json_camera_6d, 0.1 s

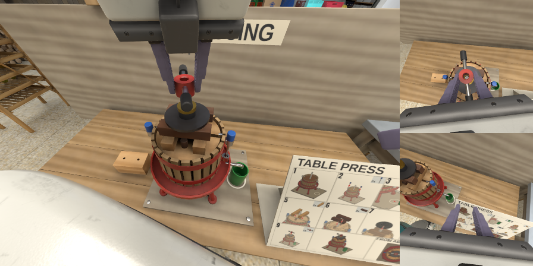R 271 7 169, -1 23 97, 100 -3 2, 38. L -30 -96 266, -6 23 97, 99 -9 9, 40. Base. Camera 529, 0 -68 -73
{"right": {"position": [0.271, 0.007, 0.169], "rotation": [-0.032, -0.973, 0.227, 0.999, -0.028, 0.020], "gripper": 0.038}, "left": {"position": [-0.030, -0.096, 0.266], "rotation": [-0.103, -0.969, 0.223, 0.993, -0.086, 0.086], "gripper": 0.040}, "base": [0.000, 0.000, 0.000]}

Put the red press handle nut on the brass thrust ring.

{"right": {"position": [0.271, 0.007, 0.169], "rotation": [-0.032, -0.973, 0.227, 0.999, -0.028, 0.020], "gripper": 0.038}, "left": {"position": [-0.030, -0.092, 0.270], "rotation": [-0.104, -0.970, 0.221, 0.993, -0.087, 0.086], "gripper": 0.030}, "base": [0.000, 0.000, 0.000]}
